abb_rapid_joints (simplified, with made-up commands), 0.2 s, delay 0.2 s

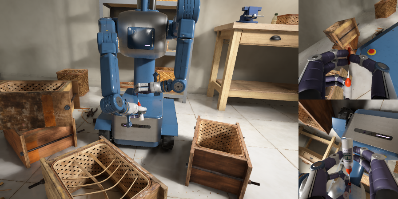R joints 80 -17 39 35 -92 90, 415 37 336, -78 39 -48, -18 -89 -42, 21, tips 0 -20 146, 12 18 147, -12 18 147. L joints 107 -1 112 79 -72 -126, 345 5 433, -23 -93 -28, -82 34 -47, 1, tips 0 11 130, 12 -8 131, -12 -8 131. Torso joints 297. Camera 1224 129 700, -94 -5 -33, -8 100 5
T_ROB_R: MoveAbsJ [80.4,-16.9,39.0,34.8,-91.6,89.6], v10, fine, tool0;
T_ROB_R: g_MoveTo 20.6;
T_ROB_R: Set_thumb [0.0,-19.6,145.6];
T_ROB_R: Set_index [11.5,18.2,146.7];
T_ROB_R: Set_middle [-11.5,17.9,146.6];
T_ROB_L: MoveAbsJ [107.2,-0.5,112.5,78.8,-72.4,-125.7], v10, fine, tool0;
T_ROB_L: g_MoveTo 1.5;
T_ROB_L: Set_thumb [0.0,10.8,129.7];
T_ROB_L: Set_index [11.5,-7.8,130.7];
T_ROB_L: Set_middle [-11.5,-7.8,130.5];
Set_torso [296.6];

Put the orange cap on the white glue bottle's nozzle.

T_ROB_R: g_MoveTo 6.0;
T_ROB_R: Set_thumb [0.0,-12.6,143.4];
T_ROB_R: Set_index [11.5,12.3,144.8];
T_ROB_R: Set_middle [-11.5,12.1,144.7];
T_ROB_L: MoveAbsJ [104.6,0.6,108.7,77.4,-72.6,-124.7], v80, fine, tool0;
T_ROB_L: g_MoveTo 0.0;
T_ROB_L: Set_thumb [0.0,6.0,126.7];
T_ROB_L: Set_index [11.5,-4.9,129.2];
T_ROB_L: Set_middle [-11.5,-5.1,129.3];
